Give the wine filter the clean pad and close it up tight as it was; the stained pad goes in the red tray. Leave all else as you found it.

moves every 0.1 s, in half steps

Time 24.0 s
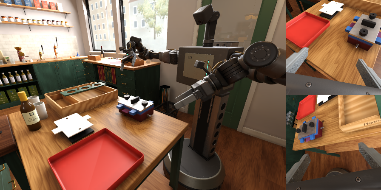C522 R468545500487566426421539548110e502527600 L530555366419558510527522594110e633533325

hold
R500496500 L500496500
R500488500e500488500 L500488500e500488500
R500478500e500476500 L500476500e500476500
R500466500e502462502 L500466500e500464500
R502456500e500458500 L502456500e500458500
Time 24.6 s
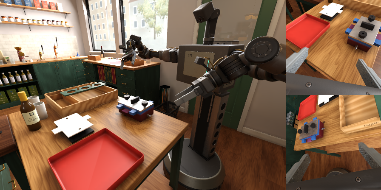C522 R468541500488566426421539548110e502523600 L530551366419558510527522594110e633529325

R500446500e496458496 L502448500e498454500
R500452500e494464496 L500452500e498458500
R500456500e498460498 L498456500e498458500
R500456500e500454500 L500456500e500454500
R500452500e500452500 L500452500e500452500
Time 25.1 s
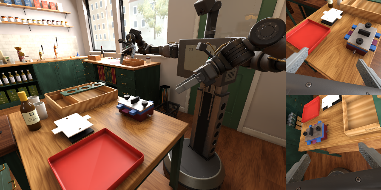C522 R468529500487566426421539548110e502513599 L530540366419558510527522594110e632518325

R502454500e500454500 L502454500e500454500
R502454500e500454500 L500454500e500454500
R500450500e500450500 L500450500e500450500
R500450500e500448500 L500450500e500450500
R500450500e500448500 L500450500e500450500
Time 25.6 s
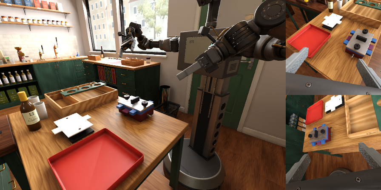C522 R468517500487566426421539548110e502501599 L530528366419558510527522594110e632507325

R500450500e500448500 L500450500e500450500
R500448500e500448500 L500448500e500448500
R500450500e500450500 L500450500e500450500
R500450500e500450500 L500452500e500450500
R500450500e500450500 L502452500e500450500
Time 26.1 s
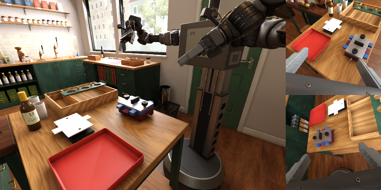C522 R468505500487566426421539548110e502489599 L530516366420558510527522594110e632494325

R500456500e500454500 L502456500e502456500
R500458500e502456502 L502456500e502456500
R502464500e502458504 L500462500e502460500
R500470500e504462504 L500472500e502466500
R500484500 L500484500
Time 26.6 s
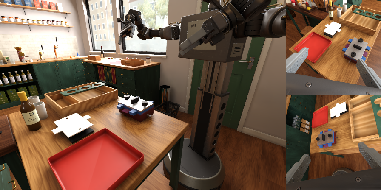C522 R468496500487566426421539548110e502478600 L530506366419558510527522594110e633484325

hold
hold
R500498500
hold
hold
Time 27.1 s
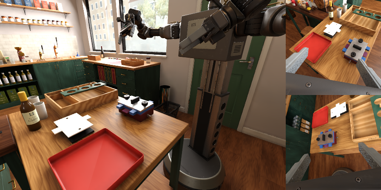C522 R468495500487566426421539548110e502477600 L530505366419558510527522594110e633483325

B500500502
B500500511
L500500500 B500500528
R500500496 L502500498 B500500547
B500500559
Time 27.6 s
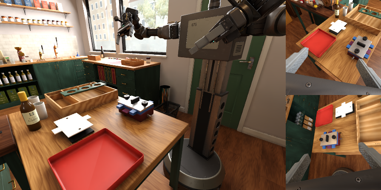C522 R467495486495566425417539540110e494477591 L542505359419559502518522596110e644483327

R503498492 L506500494 B500500565
B500500563
B500500555
B500500539
R498500506 B500500520
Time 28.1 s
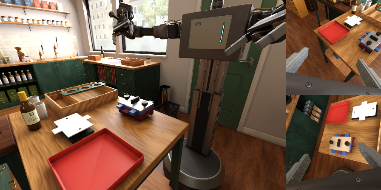C522 R470495457509566425411539524110e475477564 L568505347420558487500521598110e676483336

R496500506 L494500504
R496500506
hold
hold
hold
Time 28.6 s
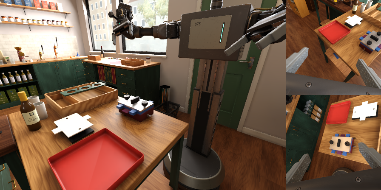C522 R469495458509566425411539524110e474477563 L567505347420558487500522598110e677483336

R503514490507514485460
R503532482516528469460
R504550474525542454460
R504556468529550450460e468502440
R506560466530558448460e474490440
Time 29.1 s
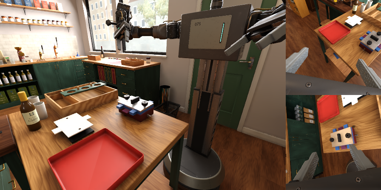C522 R470505452510575434438556555064e470478554 L567505347420559487500522598110e677484336

R506558466531562452500e478474443
R508558469531564454500e480470445
R506560470531566456500e482468441
R504560470529568460500e484472439
R504558468529570462500e485472433
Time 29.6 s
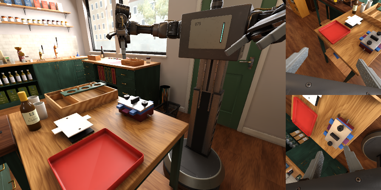C522 R472519444508586450499550587046e465472540 L567505347420558487500522598110e677483336

R504558468528570466500e487476431
R506560470528572468500e489478429
R506560470528574472500e491478426
R506560470528576474500e494478420
R504558470526576476500e498486416
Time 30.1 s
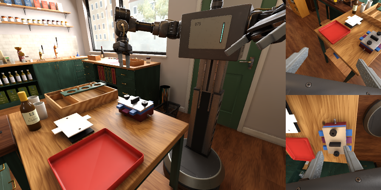C522 R473534437506594467562522576046e463466522 L567505347420558487500522598110e677483336

R504560470527578480500e500490416
R504562472525580482500e504498412
R504562470525580486500e508498409
R504564472523580488500e512502409
R504566472524580492500e516510407
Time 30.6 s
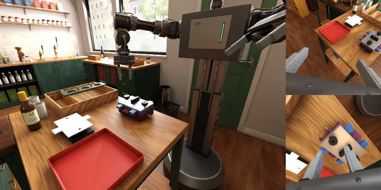C522 R474550430503599486598500522046e464466500 L567505347420558487500522598110e677483336

R504568472522580496500e520512408
R504572472522576498500e522524410
R504566478516562501500e519532428
R503558486512544501500
R501534492506524502500
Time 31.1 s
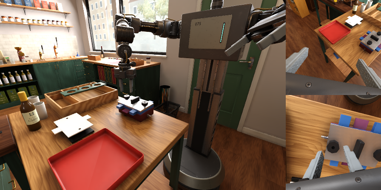C522 R474565424500600500596500470046e468472481 L567506347420558487500522598110e677483336

R500514498
hold
hold
hold
hold
R500518500
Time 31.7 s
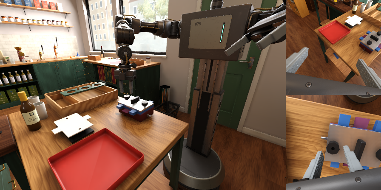C522 R474566424500600500595500469046e469473479 L567505347420558487500522598110e677483336

R500536500
R500546502
R500540500
R500524500
hold
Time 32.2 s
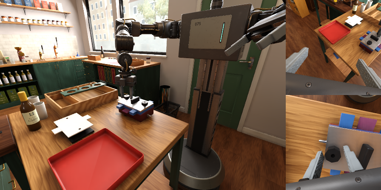C522 R474574424500600500595500469046e469479478 L567505347420558487500522598110e677483336

hold
hold
hold
R500500500500500500460
R500500500500498500460
R500500500500488500460
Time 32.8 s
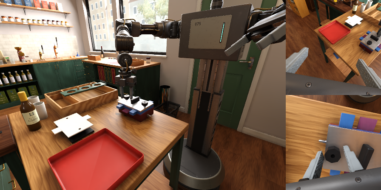C522 R474574424500600500595500470039e469479478 L567505347420558487500522598110e677483336

R500500500500472500500
R500500500500434498468e502484496
R502500500500398498500
R502500500500376498500
R502500500500370498500e505472492
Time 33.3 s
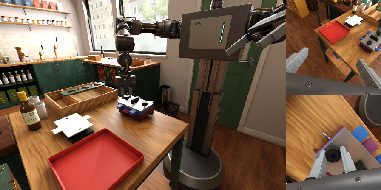C522 R474574424500600500592500539031e470476477 L567505347420558487500522598110e677483336

R502500500500368500500
R502500500500368500500
R502500500500370500500e505488492
R502500500500368500500e504494494
R500498500500368500500e500498500
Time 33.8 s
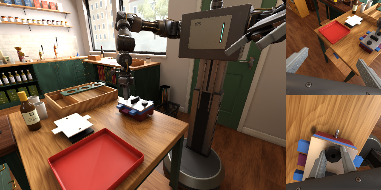C522 R474574424500600500506500600031e471471475 L567505347420558487500522598110e677484336

R500498500500368500500e500500500
R500498500500368500500e500502500
R500498500500370500500e500502500
R502498498500370500500
R502498498500368500500e500498500
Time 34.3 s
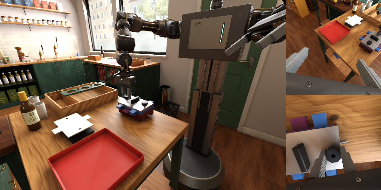C522 R474574424500600500414500550031e471470475 L567505347420558487500522598110e677484336

R502498498500368500500
R502498498500368500500e498506502
R502498498500368500500
R502498498500370500500e498504502
R502498498500370500500
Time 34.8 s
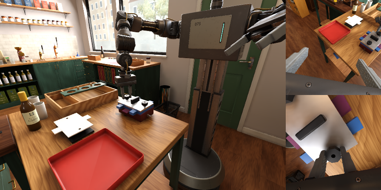C522 R474574424500600500416500445031e471470475 L567505347420558487500522598110e677483336

R502498498500370500500e498506502
R502498498500368500500
R502498498500376500500
R502498500500418500500
R502498500500464500500
